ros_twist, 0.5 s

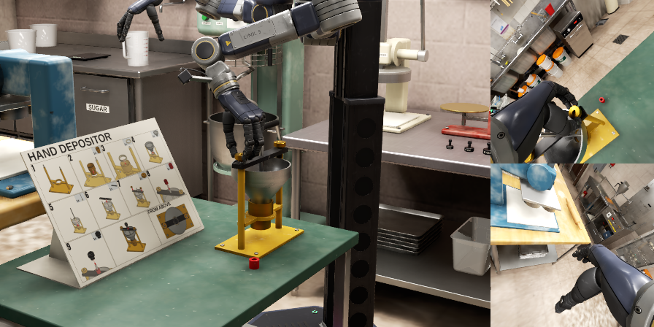R 483 -238 1197, 0 0 -100, 100 0 0, 96, tips 15 -12 123, 21 106 124, 4 106 125, -13 107 122, -28 104 102. L 364 495 1012, 0 0 -100, 53 -84 -1, 23, tips 16 -28 124, 23 -65 125, 6 -66 125, -10 -41 65, -21 -39 58. Base. Camera 764 2041 1419, -25 -93 -26, -97 26 0

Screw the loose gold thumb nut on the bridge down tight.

right_twist: {linear: {x: -0.001, y: 0.000, z: 0.000}, angular: {x: 0.00, y: 0.00, z: 0.00}}
right_gripper: {position: 0.096}
right_thumb: {thumb_x: 0.000, thumb_y: 0.000, thumb_z: 0.000}
right_index: {index_x: 0.000, index_y: 0.000, index_z: 0.000}
right_middle: {middle_x: 0.000, middle_y: 0.000, middle_z: 0.000}
right_ring: {ring_x: 0.000, ring_y: 0.000, ring_z: 0.000}
right_little: {little_x: 0.000, little_y: 0.000, little_z: 0.000}
left_twist: {linear: {x: 0.000, y: 0.000, z: 0.000}, angular: {x: -0.01, y: 0.00, z: -1.97}}
left_gripper: {position: 0.006}
left_thumb: {thumb_x: 0.002, thumb_y: -0.014, thumb_z: -0.005}
left_index: {index_x: -0.001, index_y: 0.009, index_z: -0.002}
left_middle: {middle_x: 0.000, middle_y: 0.011, middle_z: -0.003}
left_ring: {ring_x: 0.000, ring_y: 0.000, ring_z: -0.008}
left_little: {little_x: 0.001, little_y: 0.000, little_z: -0.005}
cmd_vel: {linear: {x: 0.000, y: 0.000}, angular: {z: 0.000}}
